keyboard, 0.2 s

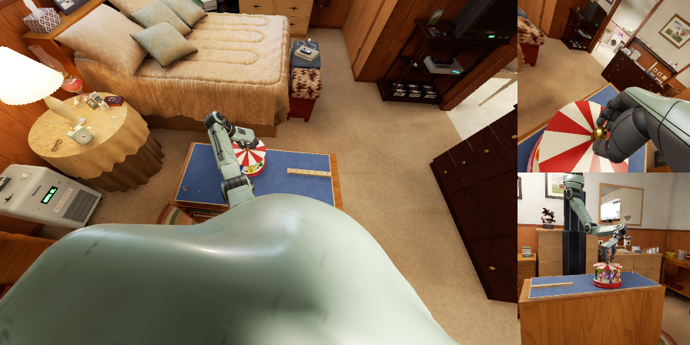R -60 776 593, 6 100 0, 98 -6 16, 27, tips 19 31 149, 31 77 150, 7 77 149, -13 50 68. Base. Head 21 62. Camera 1726, 0 88 48, 100 0 0

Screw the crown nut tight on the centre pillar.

> f1 w1 q17 z2 index 0 2 0 middle 0 1 0 ring 0 -1 5
